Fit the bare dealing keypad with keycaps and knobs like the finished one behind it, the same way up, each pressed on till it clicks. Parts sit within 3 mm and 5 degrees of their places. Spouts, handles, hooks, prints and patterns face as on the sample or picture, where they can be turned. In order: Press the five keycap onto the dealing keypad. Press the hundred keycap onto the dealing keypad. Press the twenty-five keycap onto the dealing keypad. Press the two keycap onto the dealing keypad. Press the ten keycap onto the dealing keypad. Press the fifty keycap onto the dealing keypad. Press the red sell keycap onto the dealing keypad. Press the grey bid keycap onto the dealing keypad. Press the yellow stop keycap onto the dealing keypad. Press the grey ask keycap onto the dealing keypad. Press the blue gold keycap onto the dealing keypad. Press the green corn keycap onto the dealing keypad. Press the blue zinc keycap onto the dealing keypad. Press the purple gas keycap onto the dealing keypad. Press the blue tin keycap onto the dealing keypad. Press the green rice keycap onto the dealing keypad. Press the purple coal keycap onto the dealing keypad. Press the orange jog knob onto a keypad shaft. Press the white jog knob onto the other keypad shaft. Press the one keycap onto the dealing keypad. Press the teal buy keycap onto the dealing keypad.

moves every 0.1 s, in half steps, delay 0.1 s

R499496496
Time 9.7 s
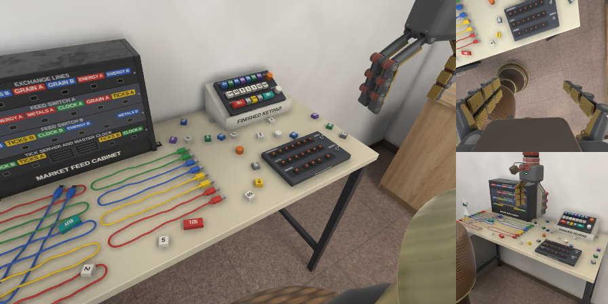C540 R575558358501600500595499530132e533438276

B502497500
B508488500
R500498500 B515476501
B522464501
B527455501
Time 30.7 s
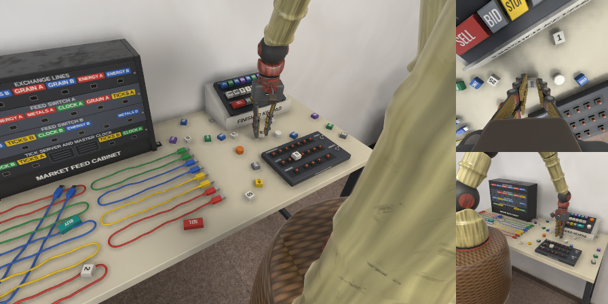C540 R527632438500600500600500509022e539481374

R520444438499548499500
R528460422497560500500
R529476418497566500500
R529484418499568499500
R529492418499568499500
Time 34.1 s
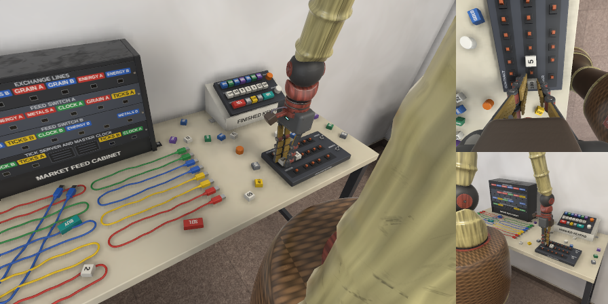C540 R540630400500600501553501415021e546466356

R503498494
R503496494
hold
hold
R501494499
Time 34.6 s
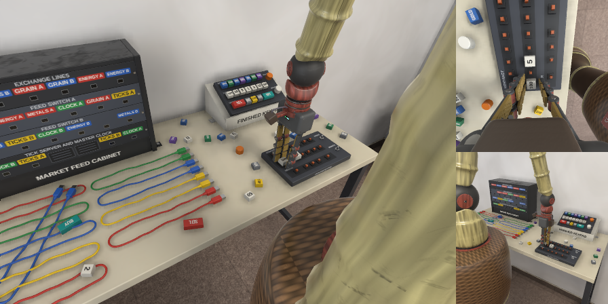C540 R541630399500600500553500415032e547466356

R500484500
R497472503500502500497
R480462520500518500500
R459462541500538500500
R439470563500556500500
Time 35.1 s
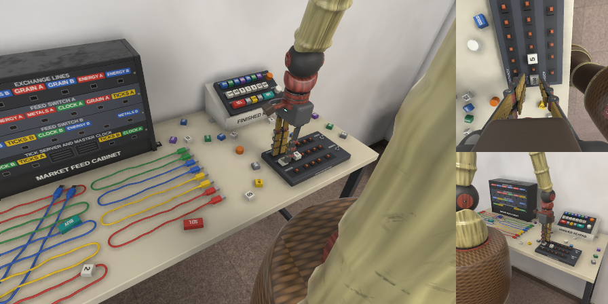C540 R538624402500600500545500411032e546463353

R427484572500564500500
R423492579500568500500
R424496577500570500500
R426500576501570501500
R427506572501570501500
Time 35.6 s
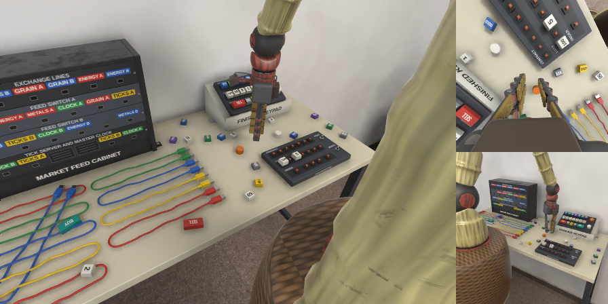C540 R518622422501600499486499401029e536468360

R433514566501564501500
R443520559501554501500
R463522539501536501500
R483520520503520503500
R496510504503508503500
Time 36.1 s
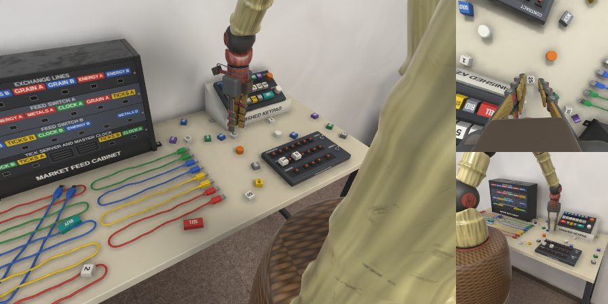C540 R503627437501600499443500418029e527479370

hold
hold
hold
R506510500
R506520500
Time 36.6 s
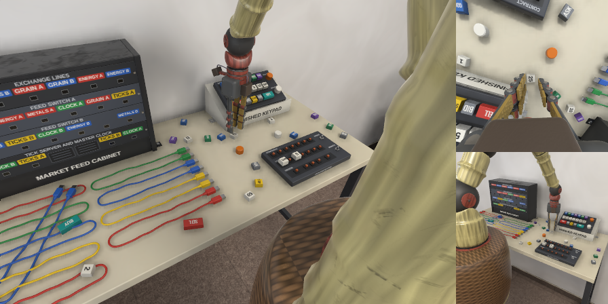C540 R503628438500600500441500419029e527480371

R506528500
R503526500500500500491
R504520499
R503510497500500500487
R501502499
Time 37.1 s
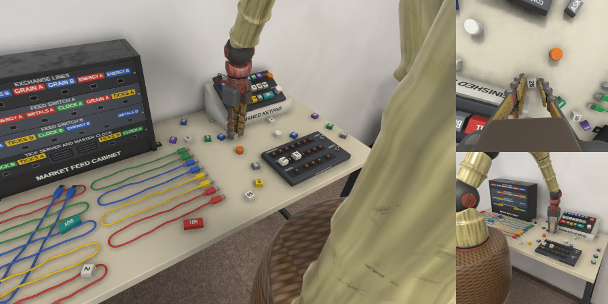C540 R504636438500600499441500419029e526485374

R501498499
hold
hold
hold
R503494500
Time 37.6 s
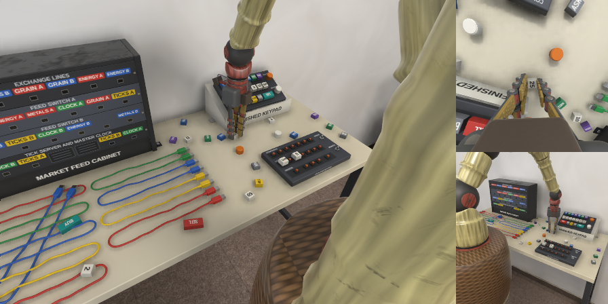C540 R503636438500600499441500419022e526485374

R501482499
R503468497501496501500
R511456492501476501500
R519456485500454500500
R524462482500438500500
